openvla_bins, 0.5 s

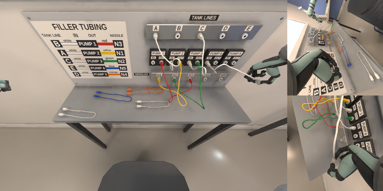R 471 -52 394, 34 79 51, -38 -38 84, 3, tips 17 27 90, 19 48 92, 5 37 52. L -442 -17 303, -12 22 97, -97 19 -17, 0, tips 15 -30 90, 16 -48 92, 6 -37 63. Base. Head 0 43. Camera 1370, 0 -64 -76

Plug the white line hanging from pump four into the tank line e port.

130 87 115 148 73 36 0 129 128 128 128 128 128 128 128 128 128 128 128 128 128 128 0 128 128 128 128 128 128 128 128 128 128 128 128 128 128
